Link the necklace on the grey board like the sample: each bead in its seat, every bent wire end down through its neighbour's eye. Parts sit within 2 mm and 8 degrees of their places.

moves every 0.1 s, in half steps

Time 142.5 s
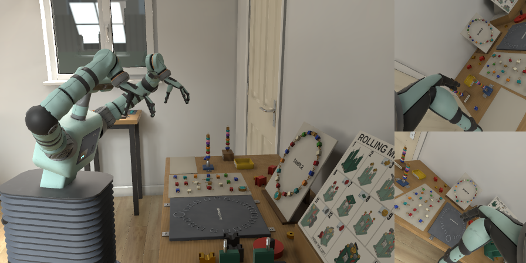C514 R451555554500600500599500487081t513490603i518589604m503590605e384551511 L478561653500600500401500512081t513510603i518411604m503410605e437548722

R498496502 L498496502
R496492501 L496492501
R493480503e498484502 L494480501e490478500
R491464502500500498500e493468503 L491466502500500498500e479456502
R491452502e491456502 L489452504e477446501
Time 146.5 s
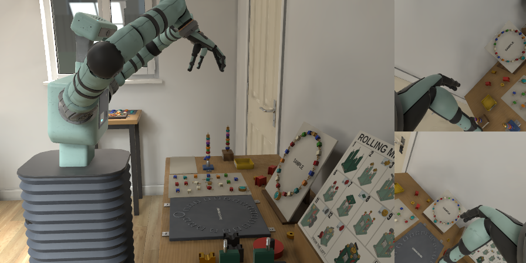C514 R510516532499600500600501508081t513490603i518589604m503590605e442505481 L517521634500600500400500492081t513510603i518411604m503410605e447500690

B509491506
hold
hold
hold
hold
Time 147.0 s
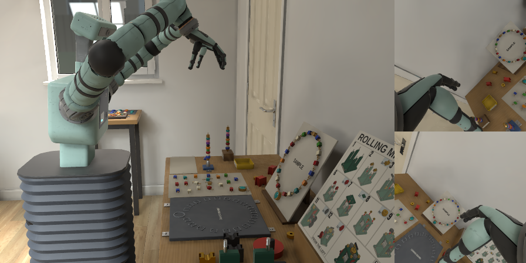C514 R510514533500600500600500508081t513490603i518589604m503590605e445505479 L515520635500600500400500492081t513510603i518411604m503410605e448500688

hold
hold
hold
hold
hold
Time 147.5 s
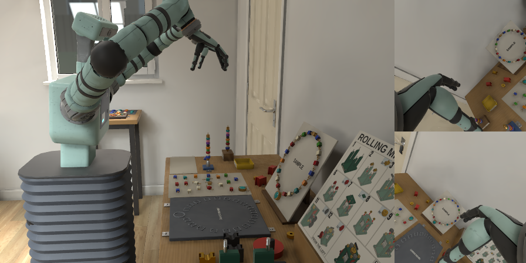C514 R511515532500600500600500508081t513490603i518589604m503590605e446505479 L517521634500600500400500492081t513510603i518411604m503410605e448500688

hold
Rm500499500
Ri498500500m500484499
Ri496500500m500463488
Ri496500500m501453468
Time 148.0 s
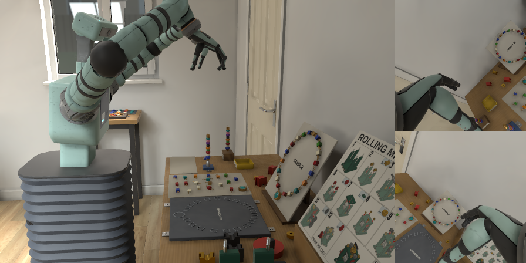C514 R511515532500600500600500508073t513490603i515589604m503562599e446505479 L517521634500600500400500492081t513510603i518411604m503410605e448500688

Ri497500500m502464463
Rm501484473
Rm501496488
Rm500499494
Rm500500496
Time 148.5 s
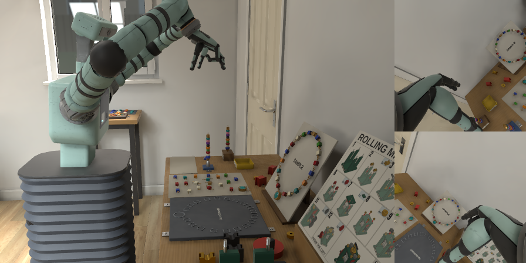C514 R511515532500600500600500508061t513489603i513589604m505537565e446505479 L517521634500600500400500492081t513510603i518411604m503410605e448500688

R498498502m500500497
R498500508504500501500
R501504516510500502500
R502508527516500501500
R504512538522502503500e508506502
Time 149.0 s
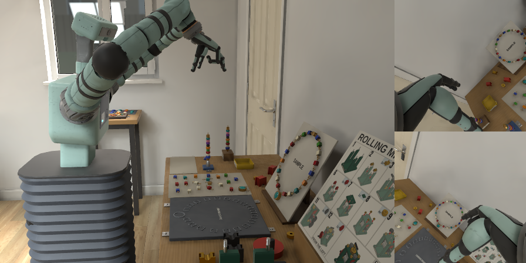C514 R512517537498600509600501508061t513489603i513589604m505537562e447506479 L517521634500600500400500492081t513510603i518411604m503410605e448500688

R506516548531502507500e510508502
R504516560539502508500e514514503
R502518570549506512500e514518501
R500514578557508520500e518522502
R497510583566510526500e520524502
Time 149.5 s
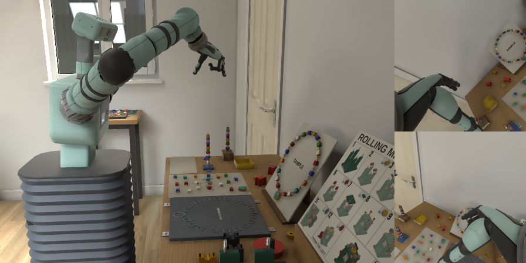C514 R513522557487585551599512505061t513489603i513589604m505537562e450510480 L517521634500600500400500492081t513510603i518411604m503410605e448500688

R496504587574516536500e520530500
R496492585582520546500e520532500
R498480579590524556500e520536500
R504470568596528569500e522542501
R518464551601530583500e524544503
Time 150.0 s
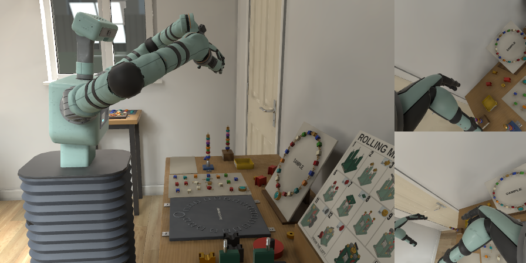C514 R514515580480509598582557512061t513489603i513589604m505537562e456518480 L517520634500600500400500492081t513510603i518411604m503410605e448500688

R533462529603532593500e518544500
R541468511603534603500
R546476497601530611500
R543488491598524615500
R537504487594520616500
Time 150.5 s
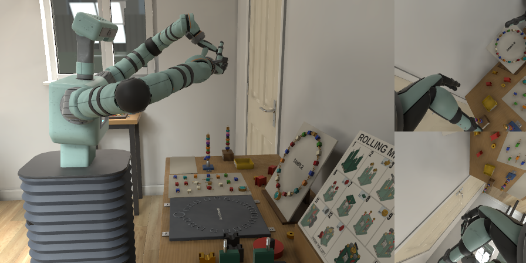C514 R528507579544434561515572567061t513489603i513589604m505537562e460528480 L517521634500600500400500492081t513510603i518411604m503410605e448500688

R534520485592516617500
R530538484594516618500e511518506
R524558483592516615500e509514506
R516572483591518611500e509516506
R508584483589522609500e512520511
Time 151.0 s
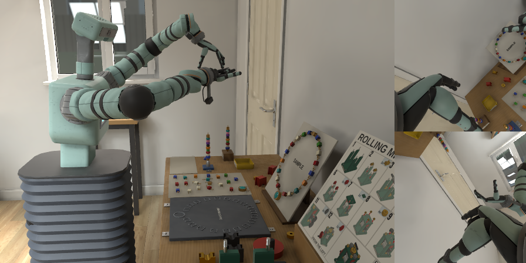C514 R537525573599492508491487599061t513489603i513589604m505537562e462533481 L517520634500600500400500492081t513510603i518411604m503410605e448500688

R497592485586528604500e511518508
R485598485581532599500e509516508
R474596486575536591500e509516508
R466596487568542584500e509518506
R460590485562546576500e509514508
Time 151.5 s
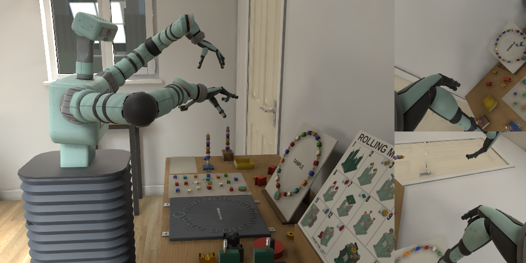C514 R530555568570571502556443560061t513489603i513589604m505537562e464538482 L517521634500600500400500492081t513510603i518411604m503410605e448500688

R454582484555548569500e505512503
R449576481546548563500e504512503
R448572477534548560500
R453564472517540557500
R465548470498518549500
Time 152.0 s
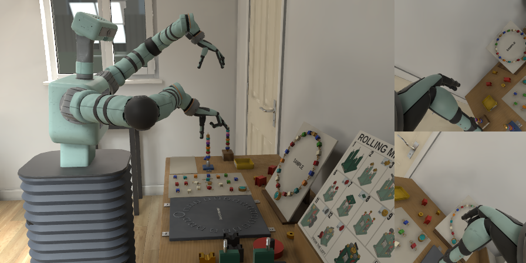C514 R516576562523597508596476513061t513489603i513589604m505537562e464541483 L516521634500600500400500492081t513510603i518411604m503410605e448500688

R483526476488496538500e497494495
R495508483486482528500e497496495
R501496488490478518500e496490497
R502490492494482511500e496488497
R499490494496484507500
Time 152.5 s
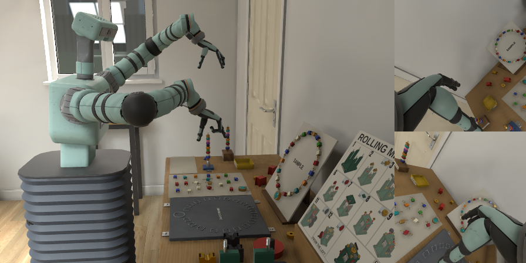C514 R515578558502600501596497529061t513489603i513589604m505537562e463538482 L517520634500600500400500492081t513510603i518411604m503410605e448500688

R499492496499488506500
R500494498499492504500
hold
hold
hold
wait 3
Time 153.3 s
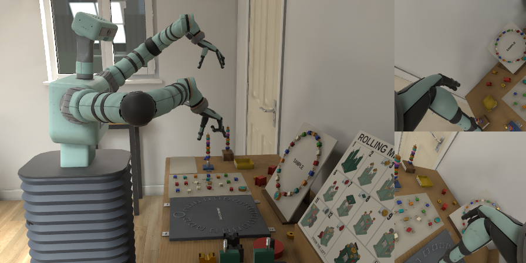C514 R515578557500600500594500534061t513489603i513589604m505537562e462537481 L517521634500600500400500492081t513510603i518411604m503410605e448500688

R496494501
hold
hold
R511506508500506500500t500501500i500499500 L494502501
R528520520500512500500t500506501i500494501 L488508499
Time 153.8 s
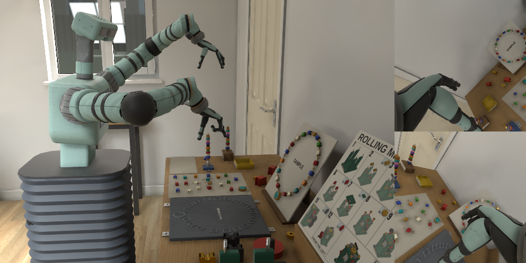C514 R516578558500600500595500532060t513490603i513588604m505537562e463538482 L516521634500600500400500492081t513510603i518411604m503410605e448500688

R546536532500518500500t500512501i500489501 L484514501
R561550539498524500500t500515501i500485501 L478520499
R566564545498528498500t500513500i500486500 L471526500
R566574545500528498500t500512500i500489500 L467530501
R561584541500526498500t500509500i500491500m500500499 L464532498
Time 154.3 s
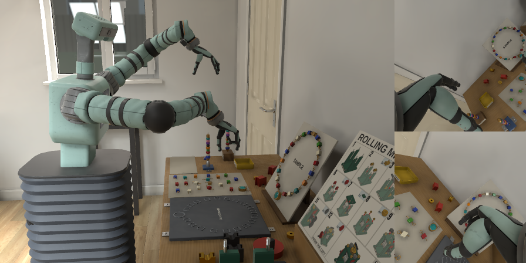C514 R533594568499600500599501510033t513508604i513569605m505537562e475547499 L510528634500600500400500492081t513510603i518411604m503410605e446501692

R554592536500524498500t500502500i500498500m501500500 L464532496
R541596527501518496500t500504500i500495500m501500500 L464530496
R531594519499512496500t500501500i500501500m500500501 L466528497
R520584512498508498500m499500500e501544543 L470526496
R509570506500506498500t500499500e498536530 L474522497
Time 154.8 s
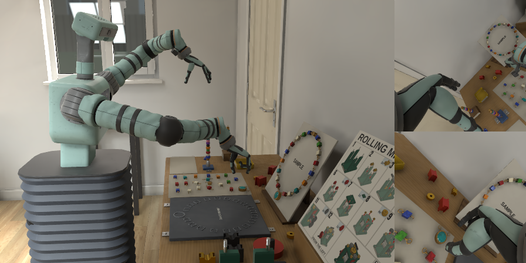C514 R544620575499600499600501495026t513513605i513566605m505537563e479562516 L502537633500600500400500492081t513510603i518411604m503410605e442503697

R504550501e496528520 L480516498
R500532500 L488508499
R498514500 L492502498
hold
R498498498
hold
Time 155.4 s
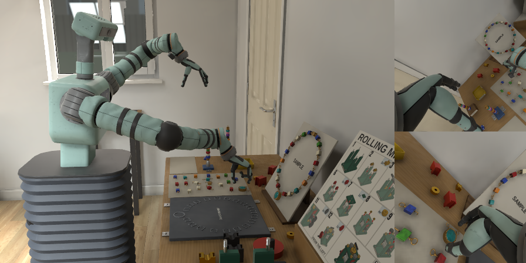C514 R545628576500600500600500494027t513512605i513566605m505537562e478566518 L499540633500600500400500492081t513510603i518411604m503410605e442504698

hold
hold
hold
R498496498 L496494497
hold
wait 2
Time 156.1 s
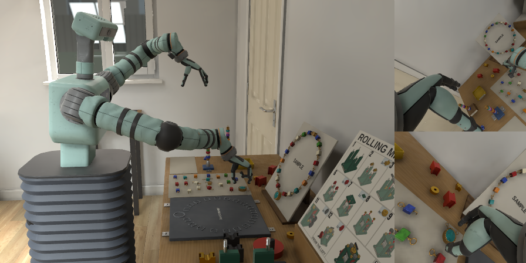C514 R545628576500600500600500494027t513512605i513566605m505537562e478566518 L499539633500600500400500492081t513510603i518411604m503410605e442503698

R498508500500482500500
R500518500500468500500
R500520500500476498500
R498516500
R498510500
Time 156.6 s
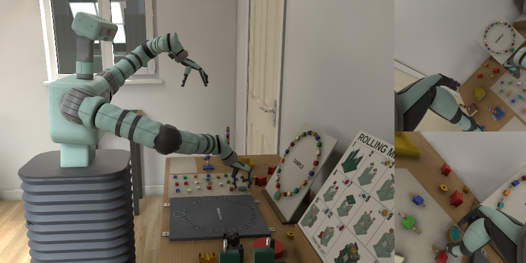C514 R545633576501600500600500510027t513512605i513566605m505537562e477568517 L499539633500600500400500492081t513510603i518411604m503410605e442503698

R498506502
hold
hold
R496498497
hold
hold
